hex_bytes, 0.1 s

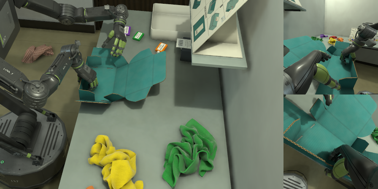R -224 1208 1166, -25 97 3, 96 25 -8, 33, tips 15 21 125, 21 66 124, 4 71 123, -12 68 121, -28 70 109. L -122 1117 1329, -53 68 -51, -49 25 84, 93, tips 15 8 124, 21 -101 126, 4 -101 125, -13 -101 122, -28 -100 104. Base. Camera 2028, 3 74 68, 100 -4 0

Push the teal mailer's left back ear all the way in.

8008008008008008009EE8008008008008008008008008008008008008008008008008008008008008000798467D380C8077DB7F48007F4800800800800800800800800800800
